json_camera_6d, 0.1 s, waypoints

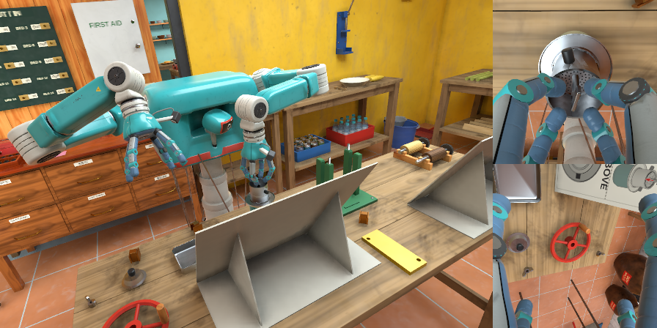R -211 9 643, 32 95 0, -26 9 -96, 126, tips 0 -73 123, 72 0 123, 0 72 123, -72 0 123. L 36 42 838, 10 89 44, -32 45 -83, 27, tips 0 20 123, 20 0 123, 0 -20 123, -20 0 123. Base. Camera 1358, -11 -90 -43
{"right": {"position": [-0.211, 0.009, 0.643], "rotation": [0.913, -0.305, -0.271, -0.257, 0.086, -0.962], "gripper": 0.126, "thumb": [0.000, -0.073, 0.123], "index": [0.072, 0.000, 0.123], "middle": [0.000, 0.072, 0.123], "ring": [-0.072, 0.000, 0.123]}, "left": {"position": [0.036, 0.042, 0.838], "rotation": [0.940, 0.056, -0.336, -0.324, 0.450, -0.832], "gripper": 0.027, "thumb": [0.000, 0.020, 0.123], "index": [0.020, 0.000, 0.123], "middle": [0.000, -0.020, 0.123], "ring": [-0.020, 0.000, 0.123]}, "base": [0.000, 0.000, 0.000]}

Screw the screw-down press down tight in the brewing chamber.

{"right": {"position": [-0.211, 0.009, 0.644], "rotation": [0.914, -0.304, -0.269, -0.254, 0.091, -0.963], "gripper": 0.126, "thumb": [0.000, -0.073, 0.123], "index": [0.072, 0.000, 0.123], "middle": [0.000, 0.072, 0.123], "ring": [-0.072, 0.000, 0.123]}, "left": {"position": [0.036, 0.042, 0.838], "rotation": [0.836, -0.316, 0.450, 0.540, 0.319, -0.779], "gripper": 0.018, "thumb": [0.000, 0.015, 0.123], "index": [0.016, 0.000, 0.123], "middle": [0.000, -0.015, 0.123], "ring": [-0.015, 0.000, 0.123]}, "base": [0.000, 0.000, 0.001]}
